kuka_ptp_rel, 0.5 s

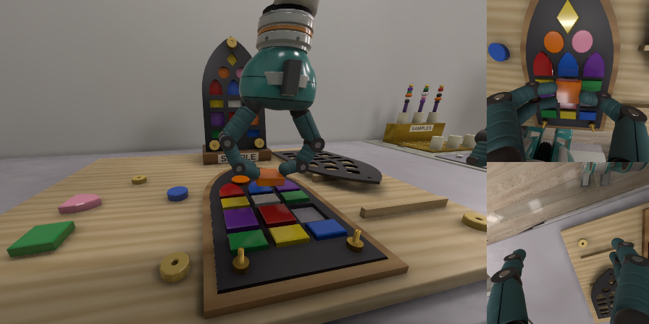R joints 135 100 -109 132 -76 78 145, 375 -299 931, 0 0 -100, 0 100 0, 126, tips 0 -75 146, 12 74 147, -12 74 147. L joints 133 36 -101 101 -70 71 8, 426 -14 885, -2 7 -100, 21 -97 -8, 28, tips 0 24 130, 12 -22 131, -12 -22 131. Torso joints 408. Base. Camera 192 5 980, 95 5 -31, 6 -100 0

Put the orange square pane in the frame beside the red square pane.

R: PTP_REL {A1 -0.08, A2 -0.03, A3 -0.06, A4 0.02, A5 -0.06, A6 -0.09, A7 0.02}
L: PTP_REL {A1 -0.03, A2 -8.60, A3 -0.55, A4 -3.32, A5 0.58, A6 -1.94, A7 7.03}
L: GRIP(13.9)
